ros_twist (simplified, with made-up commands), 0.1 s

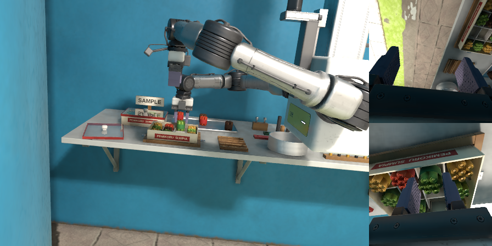R 490 -364 79, 0 0 -100, -100 1 0, 39. L 513 -71 286, 0 0 -100, 0 -100 0, 94. Base. Camera 443 997 407, 2 -97 -24, -100 -4 8

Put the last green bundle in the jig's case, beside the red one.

right_twist: {linear: {x: 0.003, y: 0.002, z: -0.046}, angular: {x: 0.00, y: 0.00, z: 0.00}}
right_gripper: {position: 0.036}
left_twist: {linear: {x: 0.000, y: 0.000, z: 0.000}, angular: {x: 0.00, y: 0.00, z: 0.00}}
left_gripper: {position: 0.094}
cmd_vel: {linear: {x: 0.000, y: 0.000}, angular: {z: 0.00}}
